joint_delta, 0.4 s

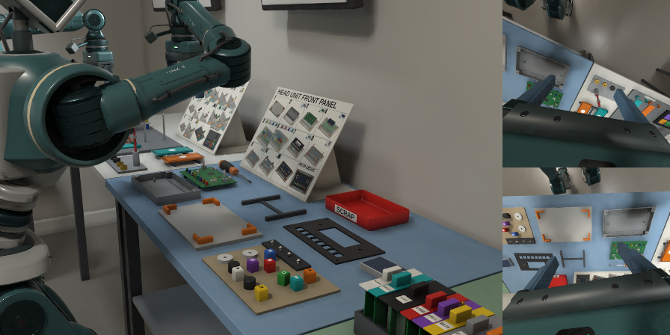R joints 103 7 -70 83 -79 112 -100, 416 21 322, 0 0 -100, 0 100 0, 110. L joints -4 114 16 109 116 -93 24, 358 407 282, 0 0 -100, 0 100 0, 110. Torso joints 380. Base. Camera -311 -1129 507, 61 75 -27, 78 -63 0

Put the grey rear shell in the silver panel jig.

L527486474501492499499500 B500500500
